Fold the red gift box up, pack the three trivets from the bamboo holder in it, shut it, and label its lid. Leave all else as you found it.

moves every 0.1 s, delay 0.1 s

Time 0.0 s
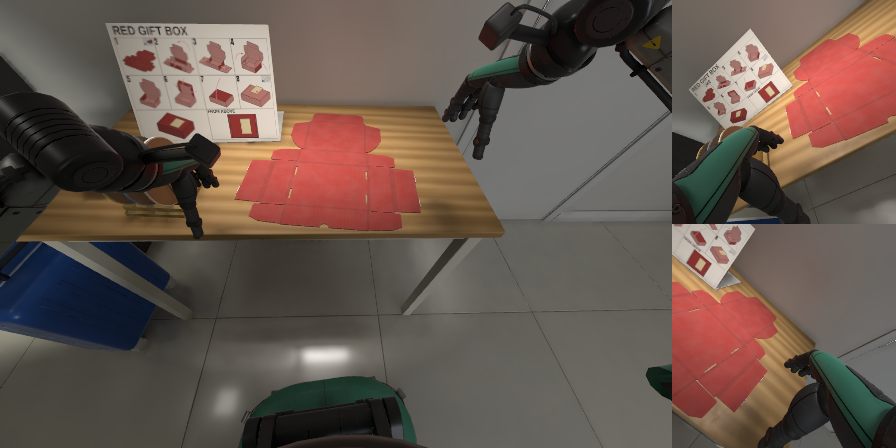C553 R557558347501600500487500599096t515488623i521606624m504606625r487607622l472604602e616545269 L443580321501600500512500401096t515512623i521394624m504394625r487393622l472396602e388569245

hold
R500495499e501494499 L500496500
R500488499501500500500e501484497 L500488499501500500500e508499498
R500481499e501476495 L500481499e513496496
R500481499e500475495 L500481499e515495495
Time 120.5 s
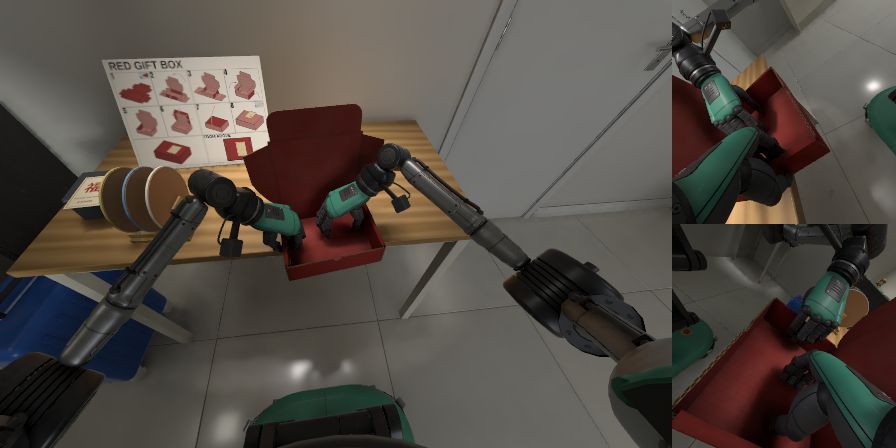C551 R504617341500600500402500479047t515516624i521578626m504578625r488578621l473580609e578578286 L472615326489599503405490470004t515459621i520441624m504440624r487439621l472439609e411589254

L498502500t500501500i500499500m500499500r500499500l500499500
L497500500500499498500
L497499500t500501500i500499500m500499500r500498500l500498500
Rm500503501 L497497500500500498500t500502500i500499500m500499500r500498500l500498500
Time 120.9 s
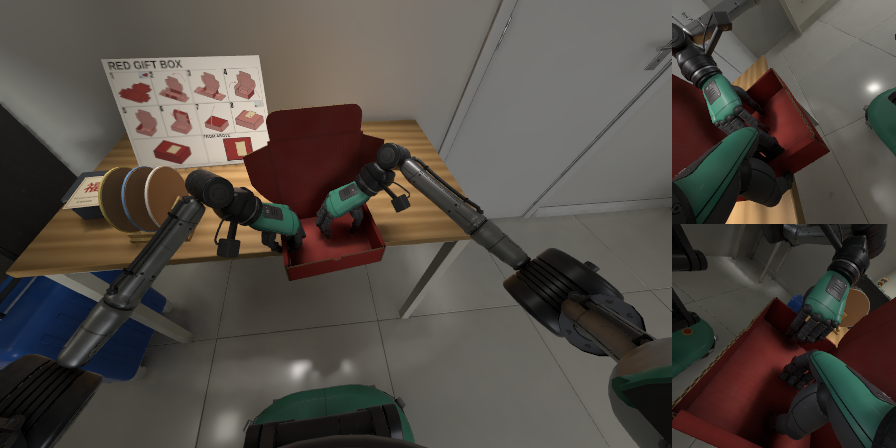C551 R504617341500600500402500479047t515517625i521578626m504579625r488578621l473580609e578578285 L472614326491600503405492470008t515461621i520438624m503437624r487437622l472437610e411589253

Ri500506500 L498496500500500498500t500504500i500498500m500497500r500497500l500497500
Rt499497500m500502501 L498495501500500498500t500503500l500497500
L499490502500501496500t500508502i500495500m500496500r500496500l500495500
L499483504499501495500t500509502i501494500m501495500l501493499
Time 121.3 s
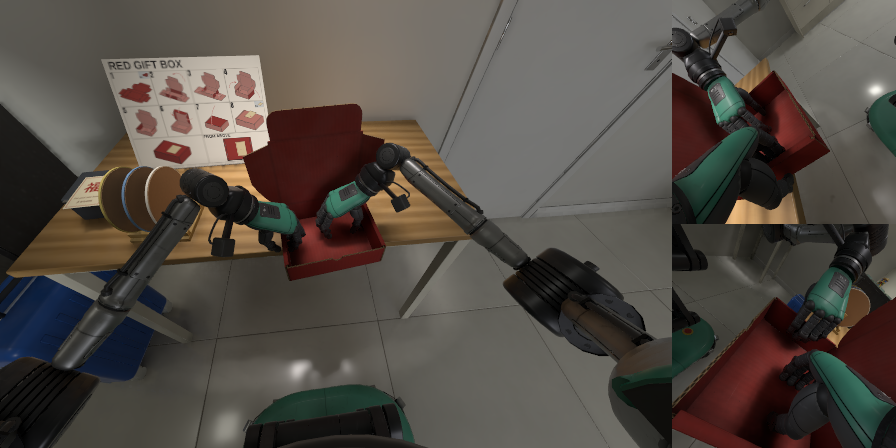C551 R504617341501600500402501479047t515516625i521578625m504578625r488578621l473580609e578578286 L472612326494600503405495471016t514465622i520434624m503433624r487433622l472433610e410589252

Ri500506501 L497473509499501495500t501508503i501494501m501497501l501495500
L495468513499501496500t501505502i501499501m500500501
L487476513t500503501
L481490511499500499500i500502500m500501500l500501500
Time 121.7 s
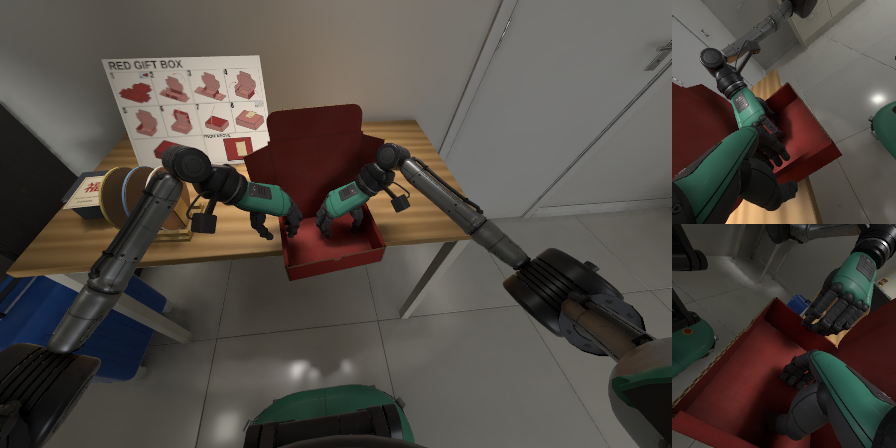C551 R504617341500600500402500479047t515516625i521578625m504578625r488578621l473580609e578578285 L469600329499600502404500472028t515474625i521430625m504431625r487431622l473428610e410585257

L484504507t500501500
Ri500506500 L494511504
L499510501
Rt499498499 L500506501
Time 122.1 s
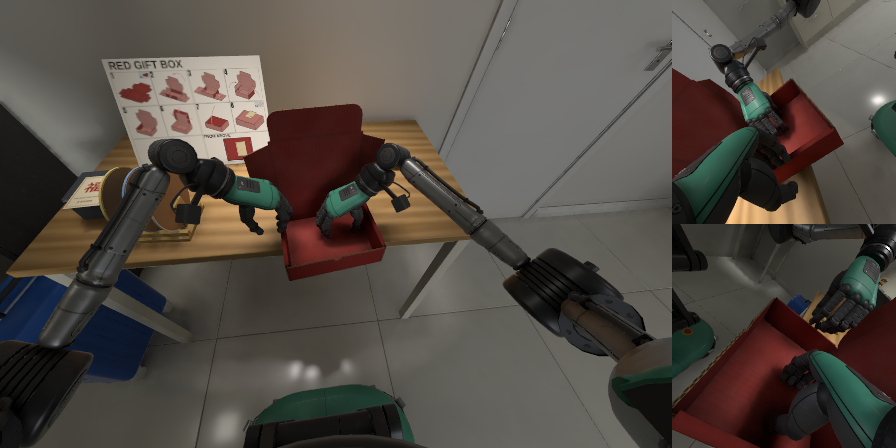C551 R504617341500600500402501479047t515516625i521578625m504578625r488578621l473580609e578578286 L465602331500600502404501472027t515475625i521433625m504432625r487431622l473429609e409585257

hold
Ri500505501
Rm500502502 L500505501i501497501
Rt499499501 L500508501m500499501
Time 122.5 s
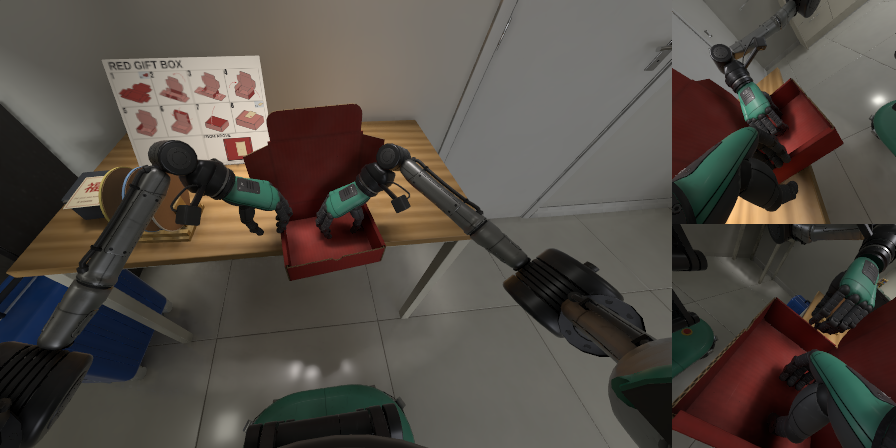C551 R504617341500600500402500479048t515515624i521578625m504578625r488578621l473580609e578578285 L465602331500600502404501472027t515475625i521434625m504432625r487431622l473429609e409585257

L500512501i501496501
L500515501m500498501
L500518501i500494502
Rm501502501 L499519501
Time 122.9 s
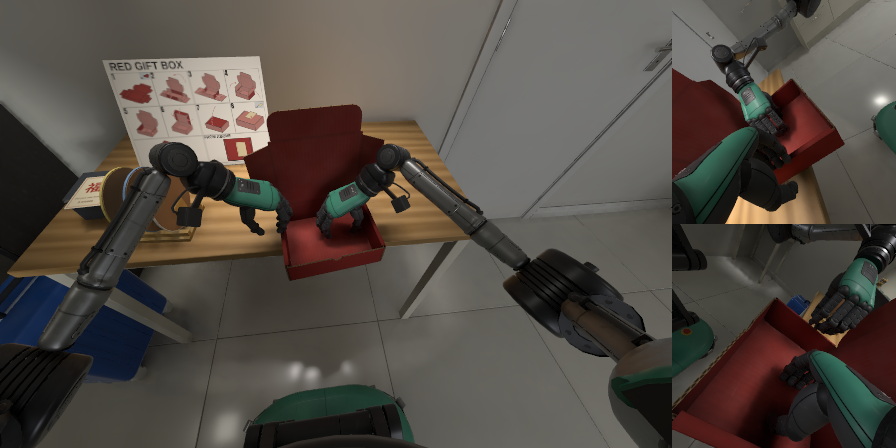C551 R504617341500600501402500479047t514515624i521578625m503578625r488578621l473580609e578578286 L466603332502600503404503472025t515475625i521435624m504434624r487431622l473429609e409586257

Li500492503m499495502
Rt501500500 Li500490503
Lm499494502
Li501489504m500493503
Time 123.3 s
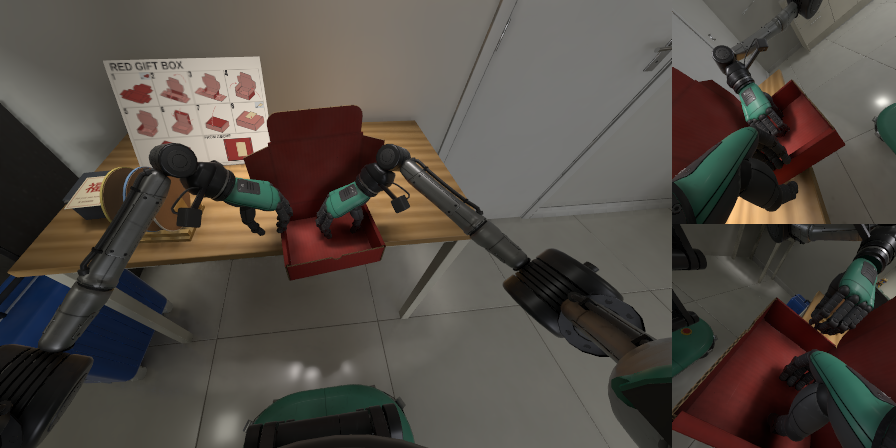C551 R504617341500600501402500479047t514515624i521578625m504578625r488578621l473580609e578578286 L466602332502600503404503472025t515475625i521436624m504434624r487431622l473429609e409586257

Li501488504m500492503
Li501487503
L498514500t500498500i500495502m500498501r500504500l500504500
L498497500498499503500t501490498i500503500m500502500
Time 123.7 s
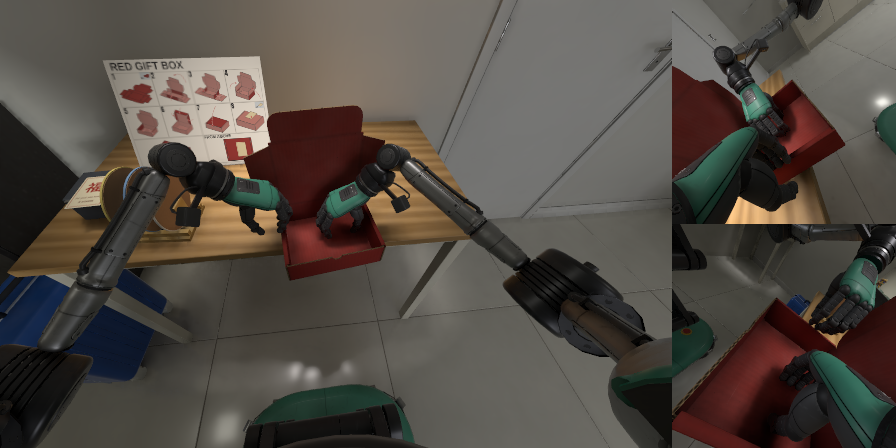C551 R504617341500600501402500479047t514515624i521578625m504578625r488578621l473580609e578578286 L466602332503600503404504472026t515475625i521435625m504432625r487431622l473429609e409586257

R500510499499502498500t501503500i500499500m500498500r500498500l499498500 L497481499498496503500t502480494i500510497m500506498e500497505
R498500495499509499500t501511499i500495500m500497500 L494473496501490500500t503472490i500516495m500510497
R495491492499515501500t502525495i499488498m500494499 L490475492502484498500t499506502i500497501m500501501
R493483493500518503500t504534490i499482496m500490498 L487479490502481497500m500497502
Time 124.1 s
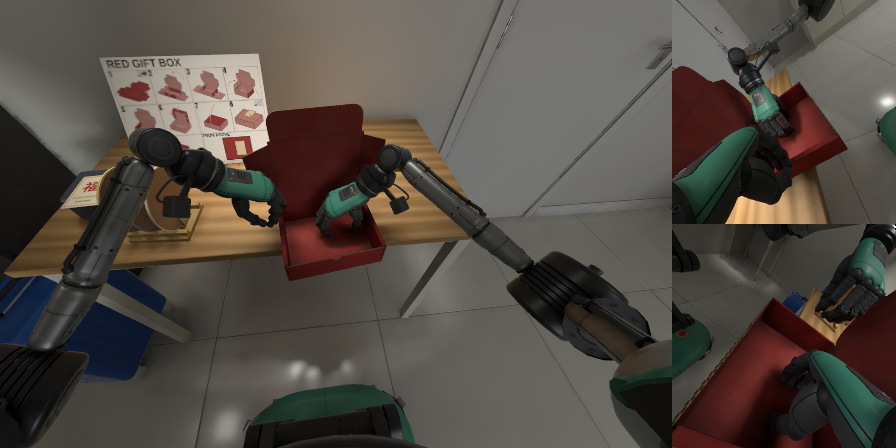C551 R503615338499600499401499490032t515526623i521572625m504575625r488576621l472578609e581579282 L463593328502600503409503460000t516455620i521443623m504439624r487435622l473433610e407585253

R493482495501519504500t500492501i500503500m500501500 L487480490502481497500
R495491498502519504500m500504501 L487481490502481497500
R497498500502517503500t498478505 L489484491502483497500
R499501501501510502500 L493491495501490499500
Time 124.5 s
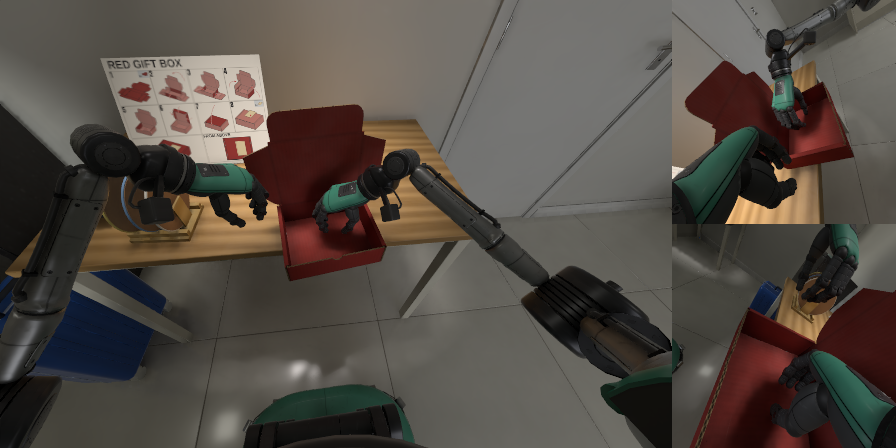C551 R501611337495600502401494513036t516523624i521573625m504575625r488576621l472578609e584580279 L458586325505600507421508439020t515471624i521435626m504435626r487435622l473433610e404586249

hold
L500500500500500500500
hold
hold
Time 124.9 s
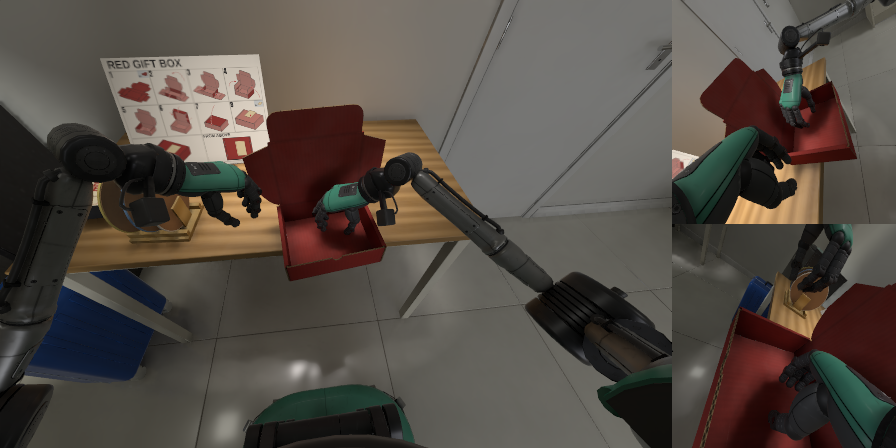C551 R500611338493600503402493519041t515519624i521575625m504575625r488576621l472578609e586581277 L457585325506600508425509435021t515471625i521435626m504435626r487435622l473433610e403586246

R499500500501507501500 L495492495501493499500
R497500501503515503500 L490485491502485498500
R496500501503518503500 L487482488503481497500
R496500501503518503500 L488482487502481497500
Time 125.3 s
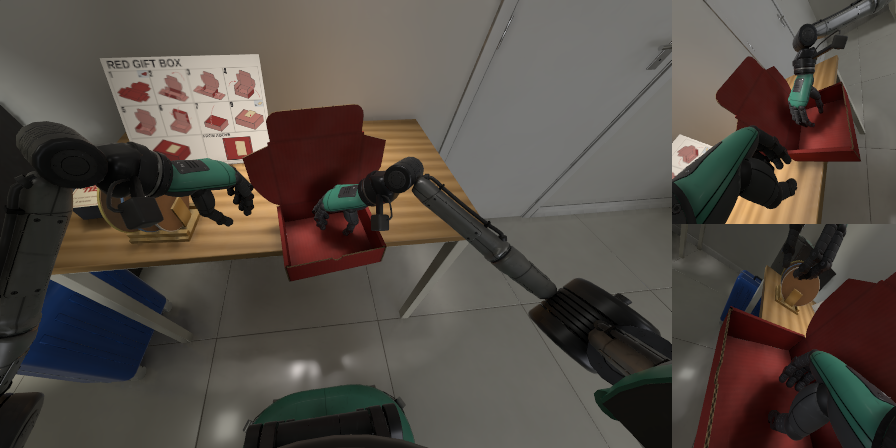C551 R499611338491599506406490534041t515519624i521575625m504575625r488576621l472578609e587583274 L454580322506599512437513423021t515471625i521435626m504435626r487435622l473433610e401587242

R496501502503518503500 L488482489502481497500
R497502502503518504500 L489483491502483497500
R497501502503518504500 L493489494501489498500
R496501501503518503500 L497496497
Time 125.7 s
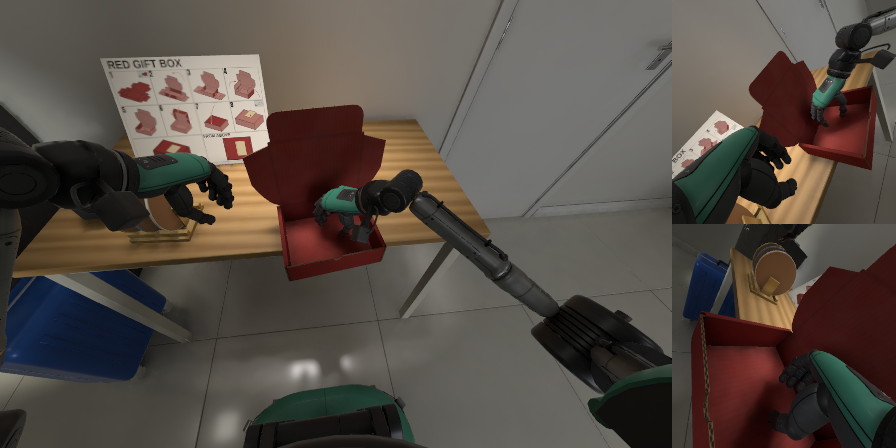C551 R498611339488598513419483556041t515519624i521575625m504575625r488576621l472578609e587587269 L449573318508598516457518412021t515471625i521435626m504435626r487435622l473433610e400587239

R496501501503519503500
R496502502503519503500 L500500501500500500500
R496502501503518503500
R496502501503518503500 L500500500
